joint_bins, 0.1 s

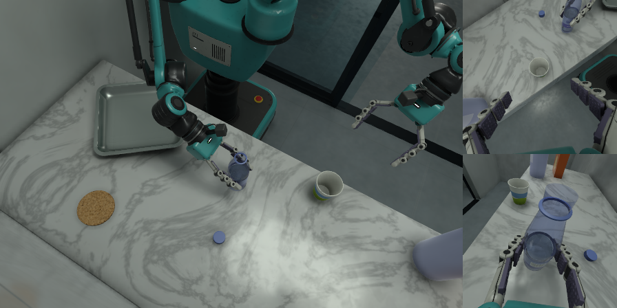R joints -34 59 151 50 63 111, 499 349 74, -1 82 -57, 100 0 -1, 54. L joints 72 29 134 32 93 85, 309 608 191, 48 -21 -85, -41 -91 0, 116. Torso joints 101. Camera 810 458 821, -42 -19 -89, -50 86 5

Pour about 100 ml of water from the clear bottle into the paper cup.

128 122 124 128 128 128 113 128 128 128 128 128 128 255 128
